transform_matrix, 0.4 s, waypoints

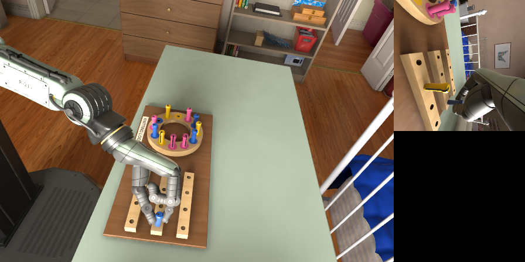R 526 -199 61, 22 -67 -70, 97 25 6, 0, tips 19 44 148, 21 70 150, 8 52 85, -13 48 75. Camera 573 -467 582, 0 71 -70, 98 13 13
matrix: -0.133 0.966 0.221 0.526 0.694 0.250 -0.675 -0.199 -0.707 0.063 -0.704 0.061; gripper: 0.000; thumb: 0.019 0.044 0.148; index: 0.021 0.070 0.150; middle: 0.008 0.052 0.085; ring: -0.013 0.048 0.075

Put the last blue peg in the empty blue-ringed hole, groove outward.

matrix: -0.127 0.968 0.215 0.526 0.695 0.242 -0.677 -0.199 -0.707 0.063 -0.704 0.074; thumb: 0.020 0.053 0.146; index: 0.023 0.061 0.147; middle: 0.008 0.052 0.080; ring: -0.013 0.049 0.071
